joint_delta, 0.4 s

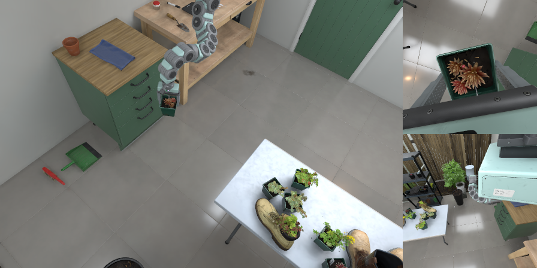R joints -13 10 -30 23 -59 -40 136, 523 299 1073, 0 0 -100, 84 -55 0, 93. Torso joints 529. Base. Camera 910 1241 2268, -32 -46 -83, -88 47 7

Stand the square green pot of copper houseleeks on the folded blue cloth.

R499500500500499500501498 B505380441
